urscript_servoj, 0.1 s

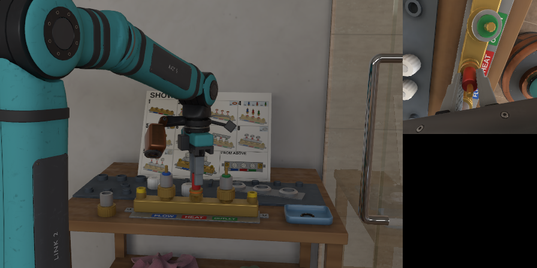R joints 32 -3 110 0 73 -135, 529 -292 92, 0 0 -100, -97 -23 0, 21. Camera -603 -155 421, 97 -13 -19, -13 -99 1
servoj([0.5594, -0.0549, 1.9252, 0.0033, 1.2709, -2.3598])
rq_move(207)

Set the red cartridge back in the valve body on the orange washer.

servoj([0.5596, -0.0540, 1.9248, 0.0035, 1.2715, -2.3601])
rq_move(123)
